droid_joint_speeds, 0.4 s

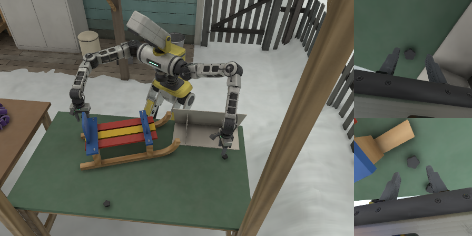R joints 85 32 -95 67 -91 82 -3, 557 -219 88, 0 0 -100, 61 -79 0, 54. L joints 13 116 -58 93 125 -50 107, 234 602 93, 1 -4 -100, -71 -70 2, 54. Torso joints 331. Base. Camera 1222 979 1318, -59 -42 -69, -60 80 2

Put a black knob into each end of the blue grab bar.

[0.00, 0.00, 0.00, 0.00, 0.00, 0.01, 0.00, 0.51, -0.06, 0.04, -0.12, -0.06, 0.09, 0.12, 0.02, 0.51, -0.003, 0.000, 0.000, 0.000]
